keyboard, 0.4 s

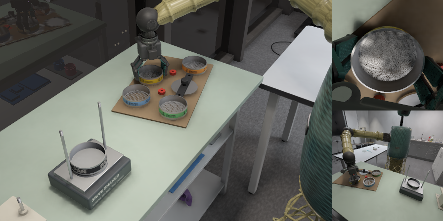R -57 828 1234, 1 100 0, 94 -1 33, 101. Base. Camera 860, 0 64 77, 100 -1 0

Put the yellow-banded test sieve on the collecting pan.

> a4 r66 s13 x8
